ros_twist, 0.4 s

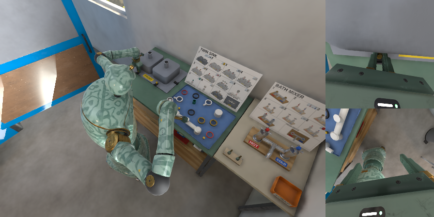R 365 -189 292, 0 0 -100, 0 -100 0, 110. L 199 609 32, 1 0 -100, 55 -83 1, 15. Base. Camera 314 -567 1067, 5 56 -83, 99 -12 -3

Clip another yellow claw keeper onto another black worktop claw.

right_twist: {linear: {x: 0.000, y: 0.000, z: 0.000}, angular: {x: 0.00, y: 0.00, z: 0.00}}
right_gripper: {position: 0.110}
left_twist: {linear: {x: 0.000, y: 0.000, z: 0.008}, angular: {x: 0.00, y: 0.00, z: 0.00}}
left_gripper: {position: 0.026}
cmd_vel: {linear: {x: 0.000, y: 0.000}, angular: {z: 0.000}}
